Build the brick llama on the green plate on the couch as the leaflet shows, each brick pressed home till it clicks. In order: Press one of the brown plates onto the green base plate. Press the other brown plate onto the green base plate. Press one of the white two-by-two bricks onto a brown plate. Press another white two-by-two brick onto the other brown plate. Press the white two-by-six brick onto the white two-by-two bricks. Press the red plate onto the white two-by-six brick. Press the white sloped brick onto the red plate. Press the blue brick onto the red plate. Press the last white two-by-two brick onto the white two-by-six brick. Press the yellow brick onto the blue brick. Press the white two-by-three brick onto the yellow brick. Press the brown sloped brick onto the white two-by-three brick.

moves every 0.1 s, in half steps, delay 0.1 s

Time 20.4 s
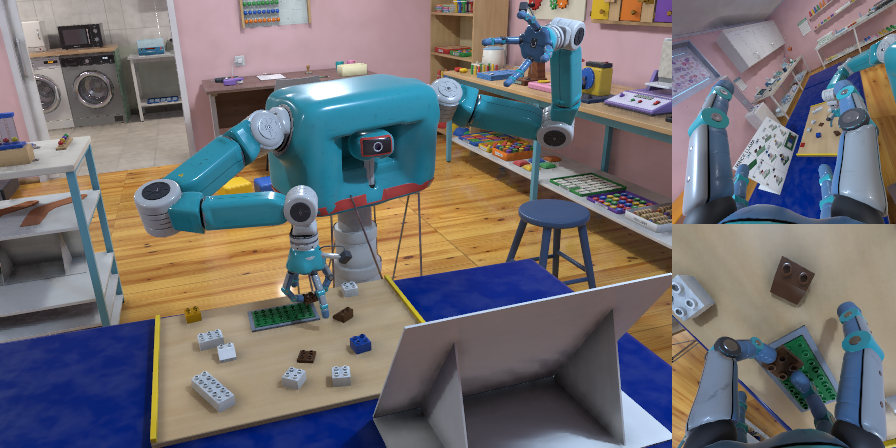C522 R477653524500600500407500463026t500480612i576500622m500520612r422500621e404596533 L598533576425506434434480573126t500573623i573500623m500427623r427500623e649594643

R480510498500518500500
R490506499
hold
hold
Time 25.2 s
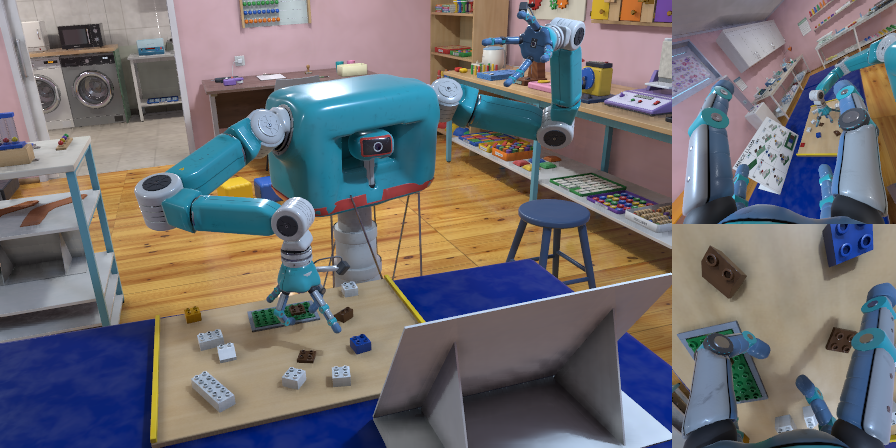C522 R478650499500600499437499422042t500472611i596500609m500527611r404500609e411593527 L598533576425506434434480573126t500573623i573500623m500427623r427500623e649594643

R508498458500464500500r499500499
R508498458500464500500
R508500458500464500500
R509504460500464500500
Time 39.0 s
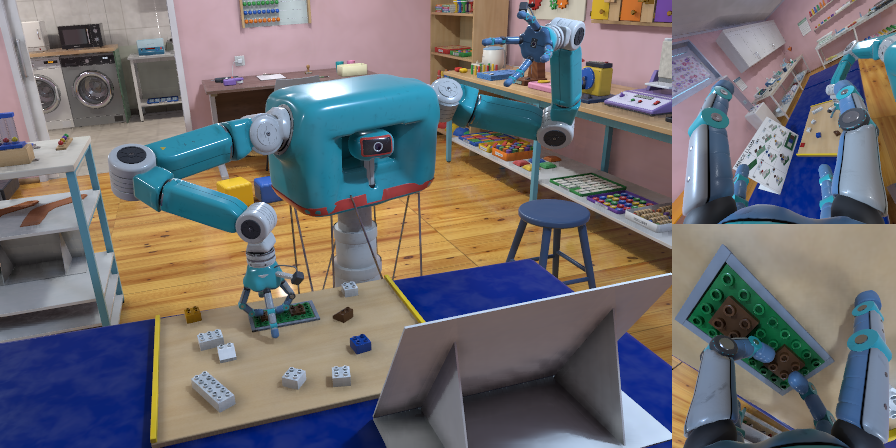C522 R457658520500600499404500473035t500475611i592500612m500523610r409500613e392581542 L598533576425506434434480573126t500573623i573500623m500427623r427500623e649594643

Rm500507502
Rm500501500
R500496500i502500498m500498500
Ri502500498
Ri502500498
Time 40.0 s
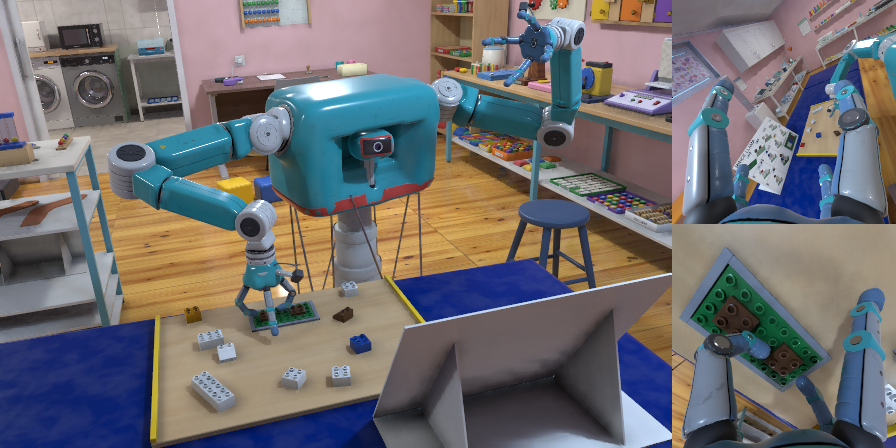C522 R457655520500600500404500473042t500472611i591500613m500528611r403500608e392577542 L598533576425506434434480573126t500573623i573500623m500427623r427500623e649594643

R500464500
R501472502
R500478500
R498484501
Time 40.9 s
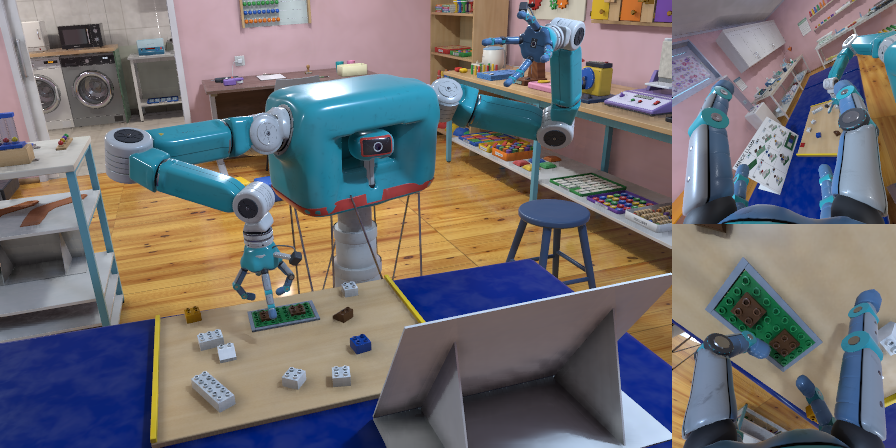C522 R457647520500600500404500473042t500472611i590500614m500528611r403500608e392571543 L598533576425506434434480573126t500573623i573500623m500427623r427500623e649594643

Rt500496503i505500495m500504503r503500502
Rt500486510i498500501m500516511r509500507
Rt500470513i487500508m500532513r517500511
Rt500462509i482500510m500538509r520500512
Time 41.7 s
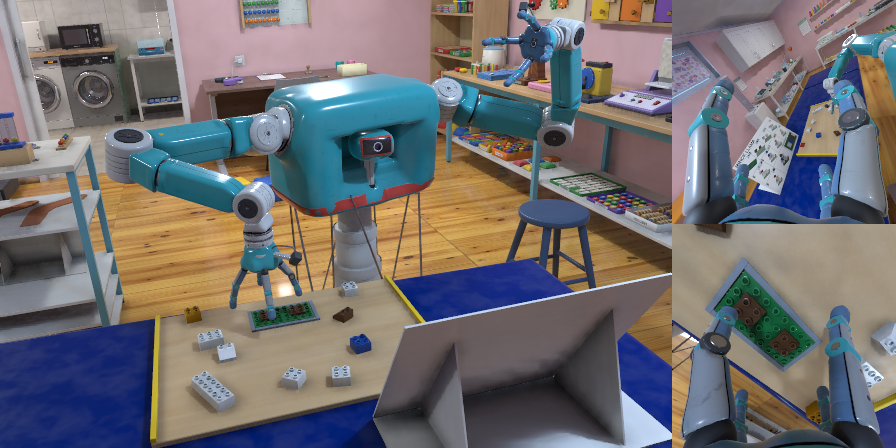C522 R457647520500600500404500473126t500428624i569500626m500572624r426500623e392571543 L598533576425506434434480573126t500573623i573500623m500427623r427500623e649594643

Rt500502499i501500497m500499499r504500500
R501494502t500511500i493500497m500490500r512500500
R504490502t500513500i491500497m500488500r512500500
R509488507t500511500m500488500r511500500
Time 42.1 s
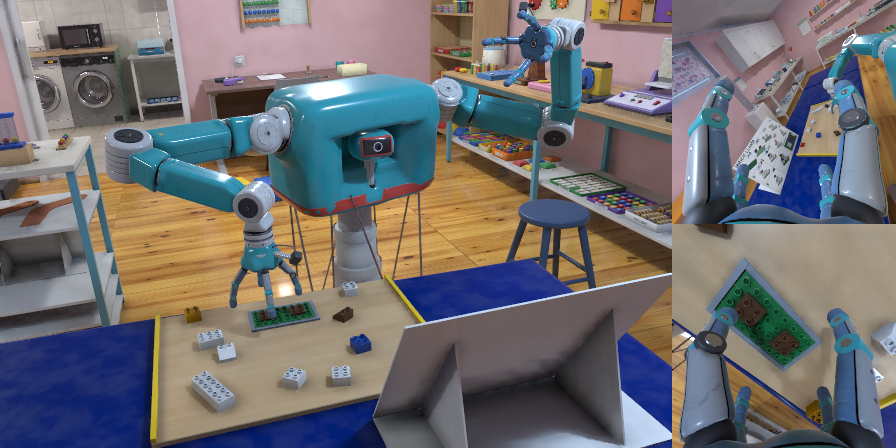C522 R458646520500600500404500473113t500437623i562500624m500564624r437500623e392571542 L598533576425506434434480573126t500573623i573500623m500427623r427500623e649594643

R515488510t500507500i492500499m500489500r511500500
R523490514t500505500i489500500m500489500r511500500
R529492518501500502500t500505500i488500500m500489500r511500500
R536492521t500505500i489500500m500489500r511500500
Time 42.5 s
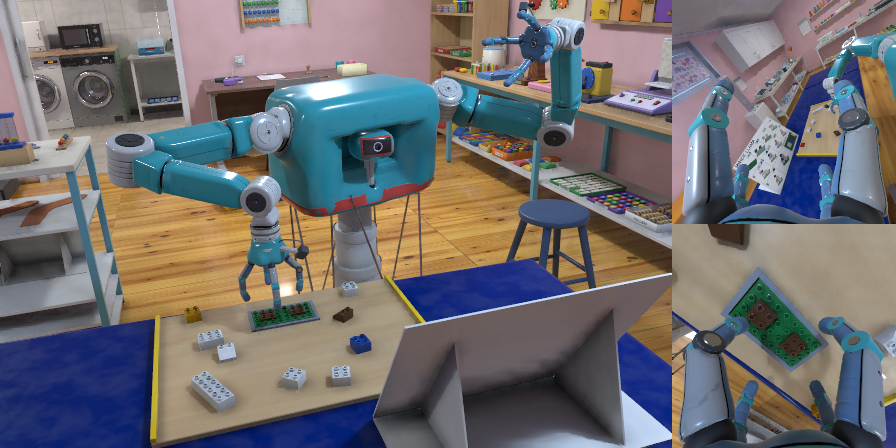C522 R463644522500600500404500473092t500445623i552500623m500551623r449500623e394576540 L598533576425506434434480573126t500573623i573500623m500427623r427500623e649594643

R540494525t500506500i489500500m500489500r512500500
R547496528t500508500i488500500m500488500r512500500
R552498529500502500500t500508500i488500500m500488500r512500500
R553500531t500509500i488500500m500488500r512500500
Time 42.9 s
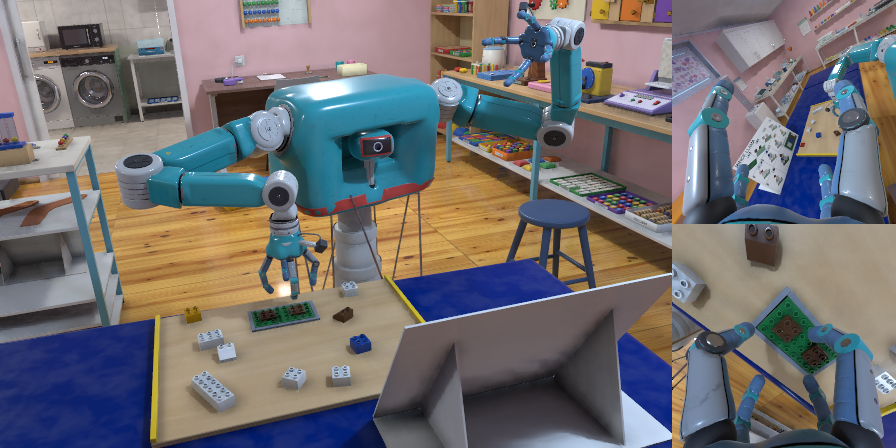C522 R475644529500600500403500474068t500455623i537500623m500536623r464500623e401587534 L598533576425506434434480572126t500573623i573500623m500427623r427500623e649594643

R553500531t500509500i493500500m500495500r505500500
R554502533t500512500i494500500m500494500r506500500
R554504533500502500500t500512500i496500500
R553504531t500503499i493500498m500493498r507500498
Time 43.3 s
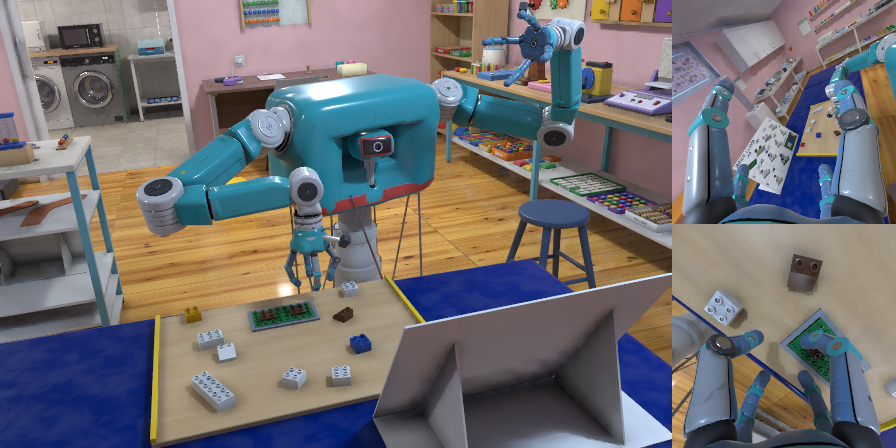C522 R485645535500600500403500475050t500467624i531500623m500530623r470500623e413598527 L598533576425506434434480572126t500573623i573500623m500427623r427500623e649594643

R550504529t500502500i498500500m500498500r502500500
R543504526t500503499i497500499m500497499r503500499
R538506524t500508498i493500498m500493498r507500498e547516486
R532506518500502500500t500501500i501500500m500501500r499500500e539500484
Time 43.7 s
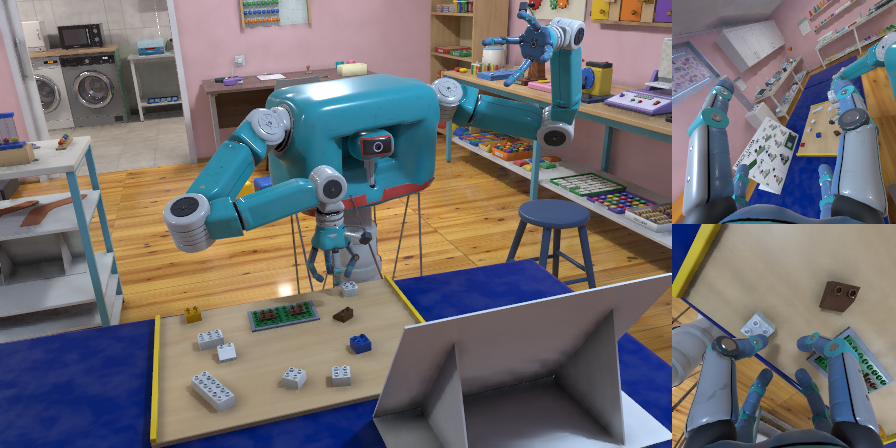C522 R495646541500600500403500475042t500471622i526500622m500526622r474500622e426604523 L598533576425506434434480572126t500573623i573500623m500427623r427500623e649594643

R528506516t500500501e535500488
R523504514
R517504513
R511506507
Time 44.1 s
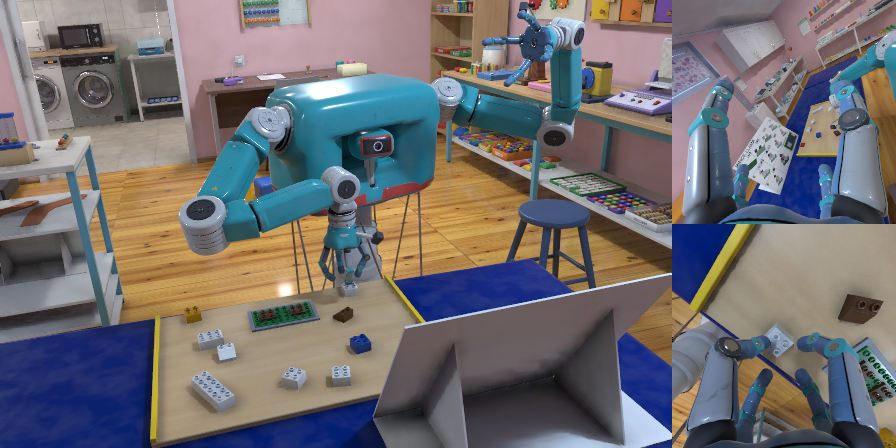C522 R501648543500600500403500476044t500471623i528500623m500528623r472500623e432605522 L598533576425506434434480573126t500573623i573500623m500427623r427500623e649594643

R505504504
R502502503
hold
hold
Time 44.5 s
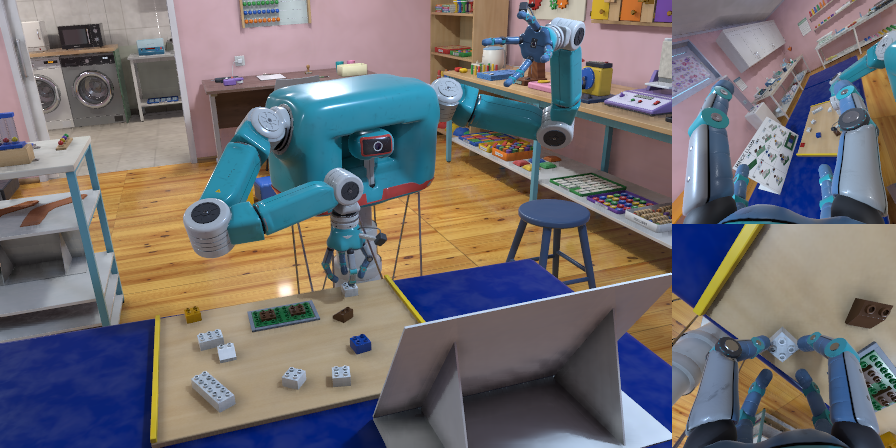C522 R502649544500600500403500476044t500471623i528500623m500528623r472500623e433606522 L598534576425506434434480573126t500573623i573500623m500427623r427500623e649594643

R503506501
R505516501500498500500
R503520501
R501520502
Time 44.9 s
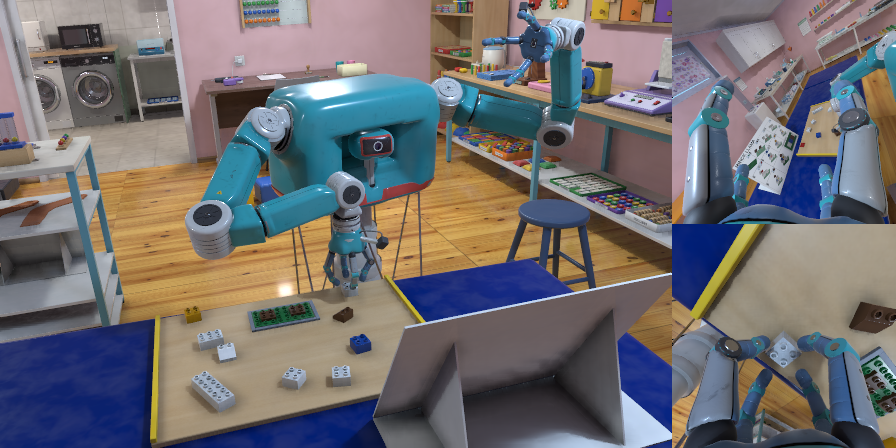C522 R502652544500600500403500475044t500471623i528500623m500528623r472500623e434608522 L598534576425506434434480573126t500573623i573500623m500427623r427500623e649594643

R501518502
R501512502t500505499i497500500m500497500r503500500
R498506501t500512499i489500500m500489500r511500500
R498504501t500511500
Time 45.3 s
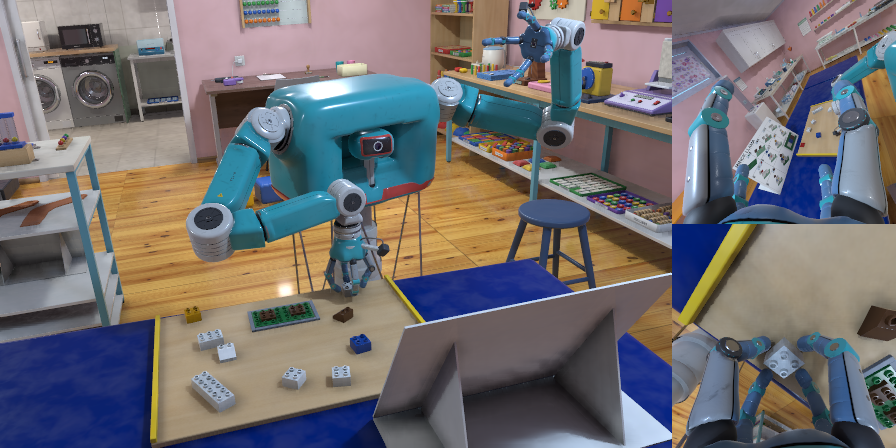C522 R502656544500600500403500475032t500478623i523500623m500523623r477500623e433609523 L598533576425506434434480573126t500573623i573500623m500427623r427500623e649594643

Rt500502499i496500499m500496499r504500499
Rt500506497i490500495m500489495r510500495
Rt500512493i483500491m500481490r518500490
Rt500516492i479500489m500478488r522500488
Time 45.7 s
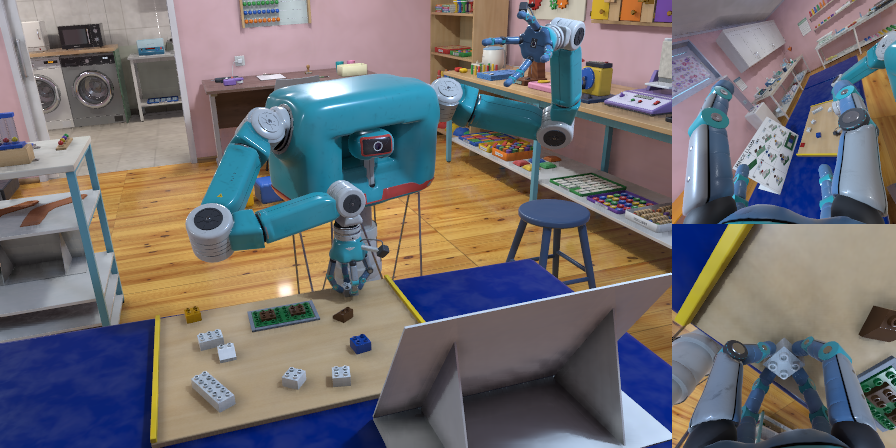C522 R502656544500600500403500475027t500480622i520500622m500520622r480500622e433609523 L598534576425506434434480573126t500573623i573500623m500427623r427500623e649594643

Ri480500490m500479489r521500489
Rt500514493r520500490
Rt500511495i484500493m500483492r517500493
Rt500509496i487500494m500486494r514500494
R500496500
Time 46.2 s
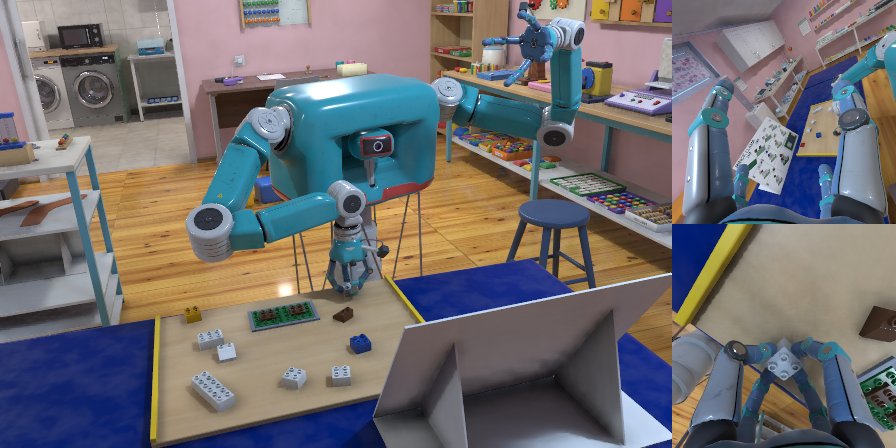C522 R502656544500600500403500475026t500481622i520500622m500520622r480500622e433609523 L598533576425506434434480573126t500573623i573500623m500427623r427500623e649594643

R496488498
R489478493
R472474484
R456474473
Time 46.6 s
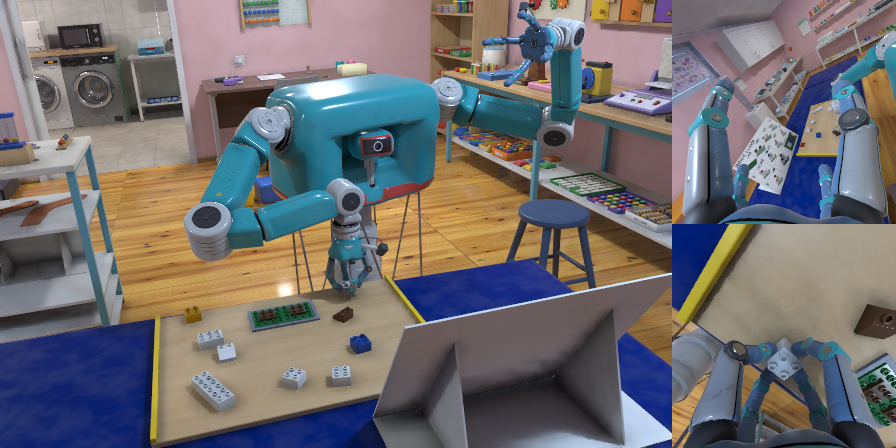C522 R501653543500600500403500475027t500480622i520500622m500520622r480500622e430606523 L598534576425506434434480573126t500573623i573500623m500427623r427500623e649594643

R439478460
R426482451500498500500
R423486448
R426490451
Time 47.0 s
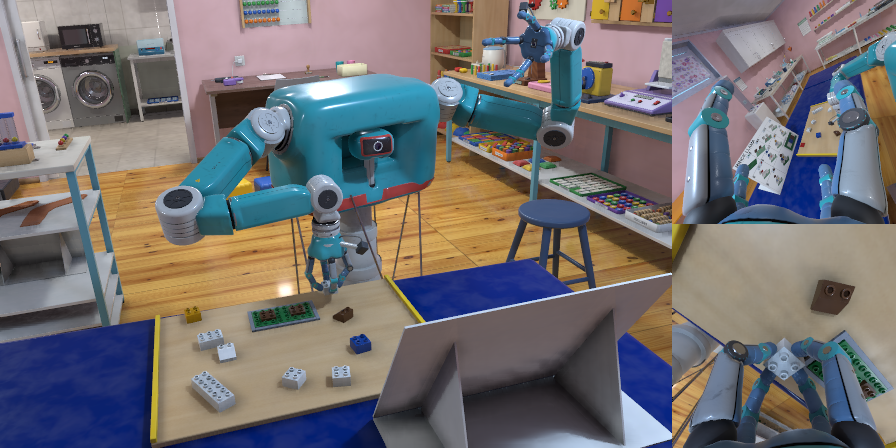C522 R487649533500600500403500474027t500480622i520500622m500520622r480500622e412594527 L598533576425506434434480573126t500573623i573500623m500427623r427500623e649594643

R439496460500498500500
R454502469
R469506479
R481506488
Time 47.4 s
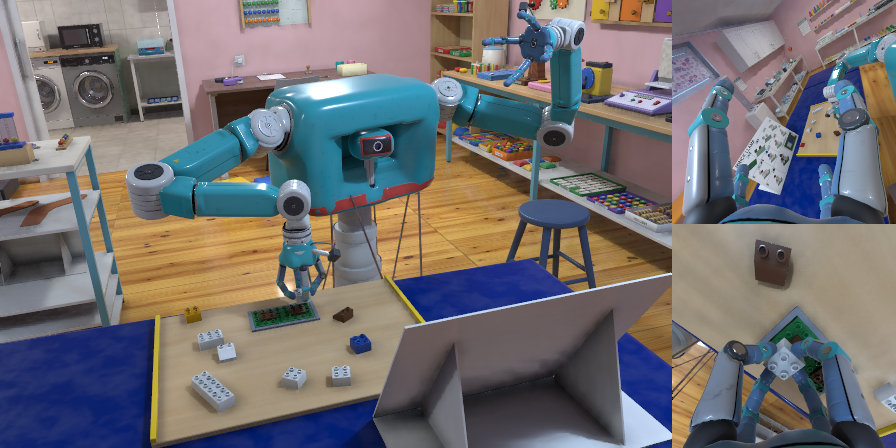C522 R474649525500600500404500473027t500480622i520500622m500520622r480500622e402586532 L598533576425506434434480573126t500573623i573500623m500427623r427500623e649594643

R490502494
R497500499
hold
hold
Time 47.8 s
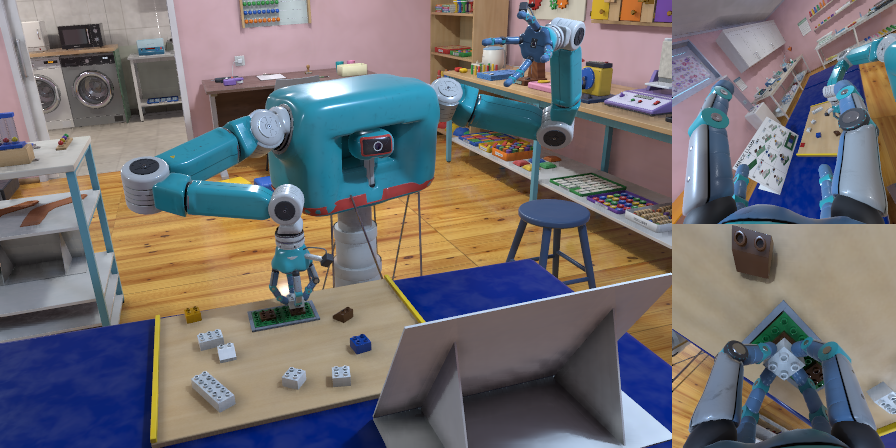C522 R473651524500600500404500473027t500480622i520500622m500520622r480500622e402585533 L598533576425506434434480573126t500573623i573500623m500427623r427500623e649594643

hold
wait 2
R500500500502502499500
R502504499i487499494r514499493
R500506500
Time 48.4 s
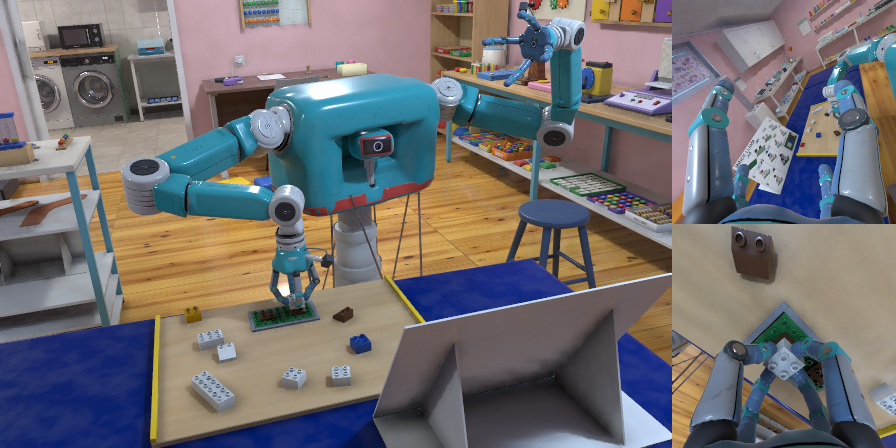C522 R473651524500600501403500474027t500480622i520500622m500520622r480500622e402586533 L598533576425506434434480573126t500573623i573500623m500427623r427500623e649594643

R498508501
R498508501
R500510500i487499495r514499494
R500512500t500511495i486499494m499484493r515499493
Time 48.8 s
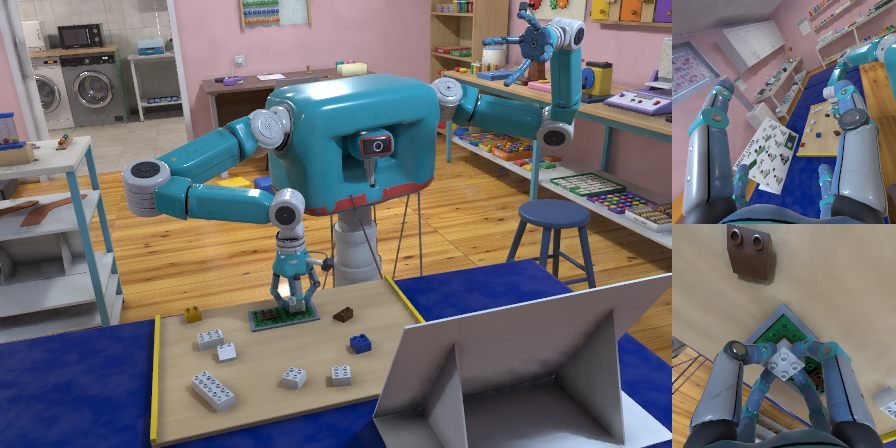C522 R473653524500600501403500474026t500481622i520500622m500520622r480500622e402587533 L598533577425506434434480573126t500573623i573500623m500427623r427500623e649594643

R498514501t500512494i484499492m499482491r517499492
R498512501t500514493i482499491m499480490r520499491
Ri481499490m499479489r521499489
Rt500514493i481499491r521499490
Ri481499491r521499490
R498508501t500511495i486499494m499484493r516499493
R498504501t500504498i495500498m500494498r506500498
R498498501t500499500i501500500m500501500r499500500
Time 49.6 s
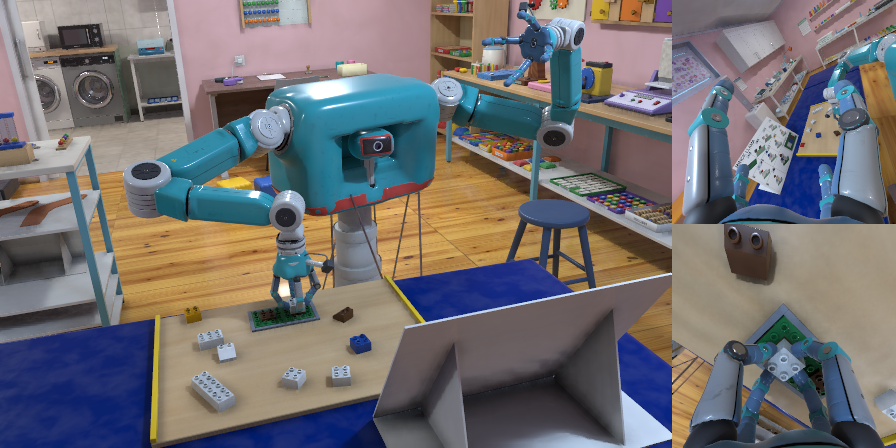C522 R473654524500600501403500474026t500481622i519500622m500520622r480500622e402587533 L598534577425506434434480573126t500573623i573500623m500427623r427500623e649594643

R498496501t500498500i502500500m500502500r498500500
R500494500t500497500i503500500m500503500r497500500
R500488500t500496500i504500500m500504500r496500500
R500482500i503500500
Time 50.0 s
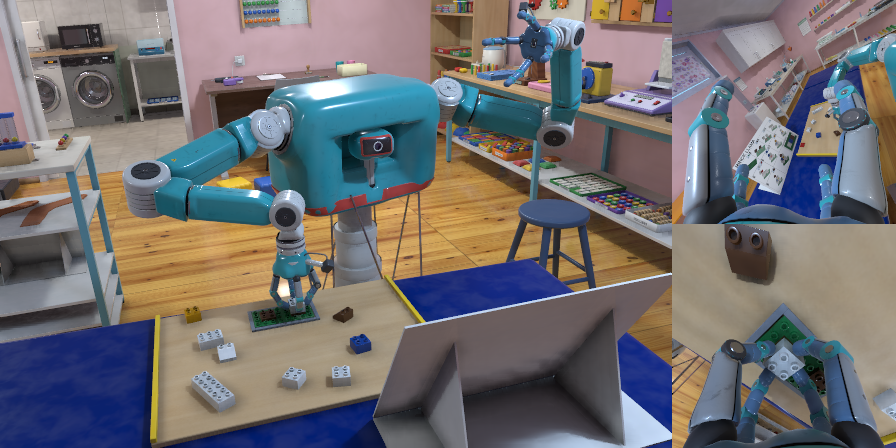C522 R473653523500600501403500474033t500477622i523500622m500523622r477500622e402587533 L598533576425506434434480573126t500573623i573500623m500427623r427500623e649594643

R499474494t500497500i503500500m500503500r497500500
R500470484500504500500t500497501i503500501m500503501r497500501
R503470461500512500500t500497501i503500501m500503501
R504470440500522500500i503500501r498500501
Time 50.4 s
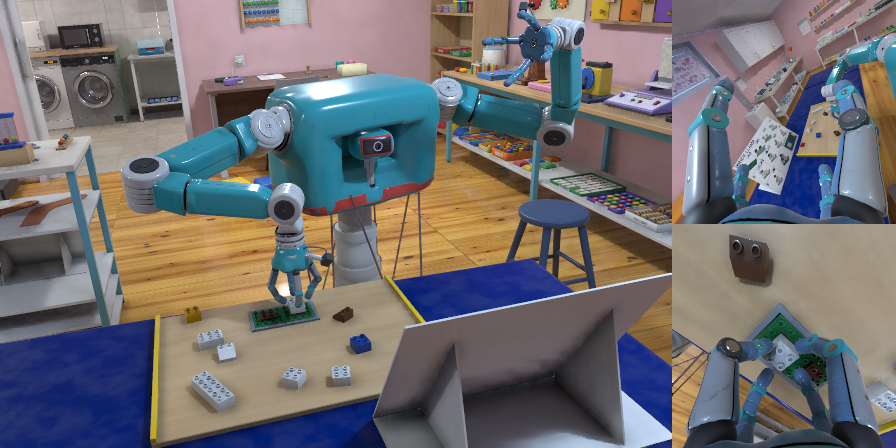C522 R473648521500600501403500476040t500474622i526500622m500526622r473500622e402584532 L598533576425506434434480573126t500573623i573500623m500427623r427500623e649594643

R503474419500530500500
R504480405500534500500t500499500r499500500
R507486398500536500500r499500500
R506492396498538501500
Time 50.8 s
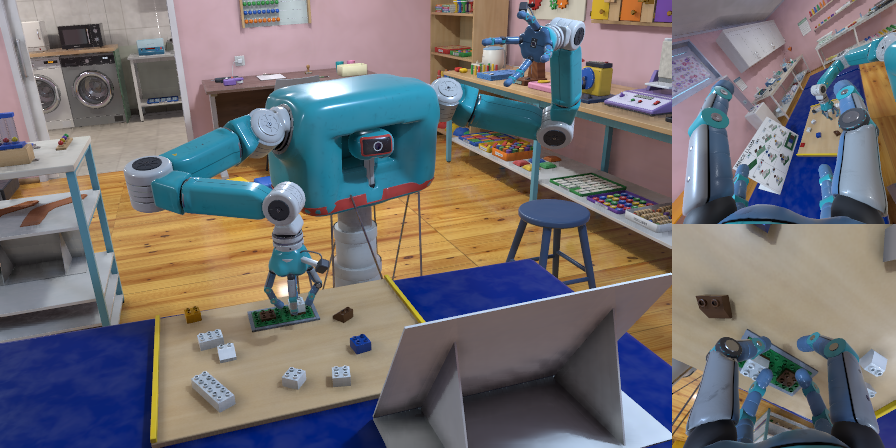C522 R474643502500600501400500499043t500472623i528500623m500528623r472500623e408585528 L598533576425506434434480573126t500573623i573500623m500427623r427500623e649594643

R505498395498538501500
R504502397498536501500
R504506405497534499500
R502510413497530499500
